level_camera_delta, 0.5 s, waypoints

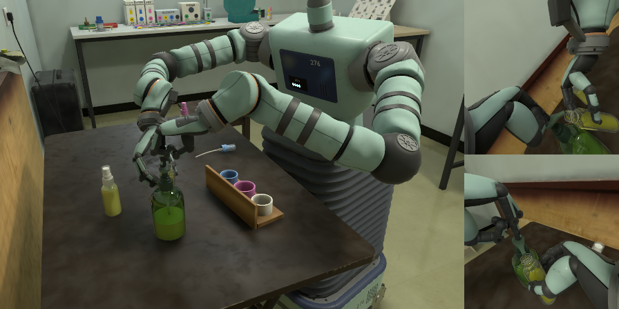R -144 392 693, 59 69 -41, -73 24 -64, 25, tips 11 19 104, 18 56 106, 3 57 106. L -133 335 645, -34 94 -6, 92 35 16, 0, tips 18 -37 68, 14 -41 105, 5 -37 63. Base. Camera 1235, 0 44 90, 100 1 0

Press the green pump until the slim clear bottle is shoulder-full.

R499501499500500500486t503530489i499480493m501488496 L499482499500500499500t500499500i500500500m500500500 B500500500
